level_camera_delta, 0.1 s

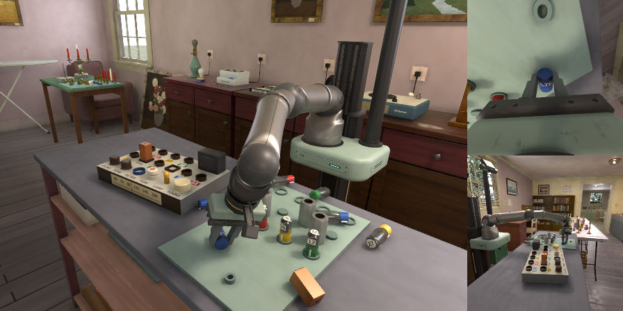R -17 426 559, -30 92 26, -93 -22 -29, 30. Base. Camera 460, 1 37 93, 100 -2 0

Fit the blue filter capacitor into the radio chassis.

R493488507498505505471
